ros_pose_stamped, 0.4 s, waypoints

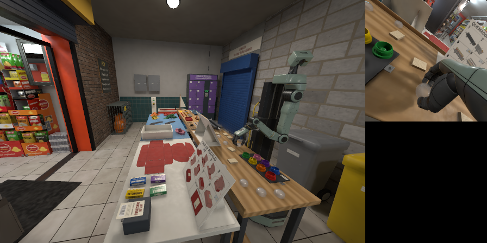R 61 -424 31, 0 0 -100, -5 -100 0, 41, tips 20 25 148, 30 85 149, 8 86 149, -13 49 70. Base. Camera 1046 -1124 565, -95 14 -28, 14 99 2
pose: {position: {x: 0.0612, y: -0.4241, z: 0.0311}, orientation: {x: 1.000, y: -0.025, z: 0.000, w: 0.000}}
gripper: {position: 0.0410}
thumb: {thumb_x: 0.0197, thumb_y: 0.0254, thumb_z: 0.1484}
index: {index_x: 0.0303, index_y: 0.0852, index_z: 0.1495}
middle: {middle_x: 0.0076, middle_y: 0.0858, middle_z: 0.1493}
ring: {ring_x: -0.0133, ring_y: 0.0495, ring_z: 0.0703}
base: {forward: 0.0000, left: 0.0000, turn_left: 0.000}

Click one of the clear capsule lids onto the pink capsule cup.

pose: {position: {x: 0.1000, y: -0.4210, z: 0.0819}, orientation: {x: 1.000, y: 0.020, z: -0.001, w: 0.000}}
gripper: {position: 0.0263}
thumb: {thumb_x: 0.0206, thumb_y: 0.0392, thumb_z: 0.1460}
index: {index_x: 0.0295, index_y: 0.0769, index_z: 0.1478}
middle: {middle_x: 0.0074, middle_y: 0.0787, middle_z: 0.1473}
ring: {ring_x: -0.0132, ring_y: 0.0502, ring_z: 0.0682}
base: {forward: 0.0001, left: 0.0000, turn_left: 0.000}
